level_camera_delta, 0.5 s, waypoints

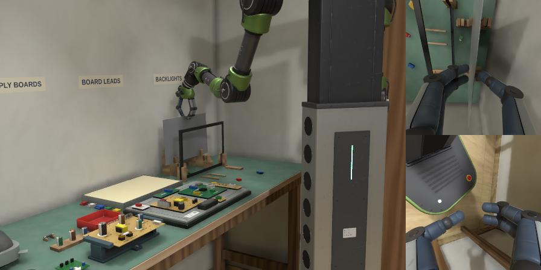R 568 666 1639, -67 74 2, -71 -65 28, 28, tips 0 -23 129, 12 22 131, -12 22 131. L -87 211 2039, -3 100 2, -83 -3 56, 16, tips 0 17 146, 12 -16 146, -12 -16 147. Base. Camera 1267, 0 15 99, 100 2 0

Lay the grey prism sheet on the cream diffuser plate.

R500500500500500500501t500500500i500500500m500500500 L499504500500500500493t500496500i500503500m500504500 B500500500
